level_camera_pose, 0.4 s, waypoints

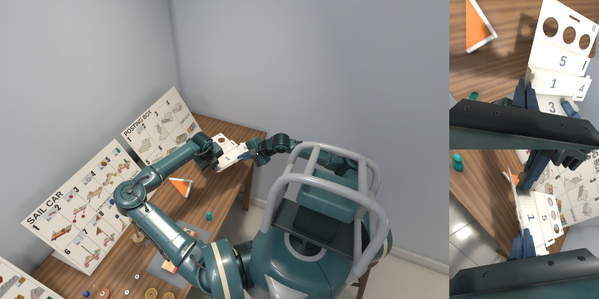R 73 796 764, -67 69 29, -47 -69 55, 1. L -45 808 728, 15 94 32, 76 -32 57, 1. Base. Camera 1730, 0 70 72, 100 0 0
R518699441433569529453431555001 L489702432515594532576468557001 B500500500

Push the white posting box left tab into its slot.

R521699442450584520445451567000 L494704432498596529581485557000
